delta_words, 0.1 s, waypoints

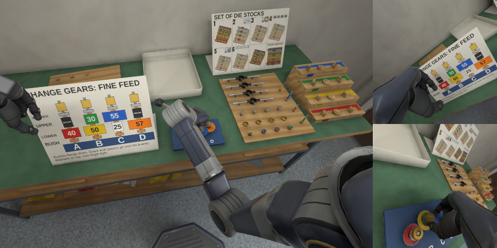R 30 626 434, 1 100 -1, 59 0 81, 1, tips 13 36 123, 16 59 124, 6 45 63, -10 43 56, -22 42 51. L -346 335 243, 0 100 0, 25 0 -97, 14, tips 15 -27 124, 15 -67 126, 7 -44 74, -10 -40 66, -21 -39 59. Base. Head -14 54. Camera 683, 0 81 58, 100 0 0

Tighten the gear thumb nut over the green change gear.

R left 3 away 2 ccw 1 tipleft 1 open 8t500494500i500505500m500500501r500500500l500500500 L away 1 tipaway 0 open 1t500500500i500501500m500501500r500500500l500500499 B500500500 E502500
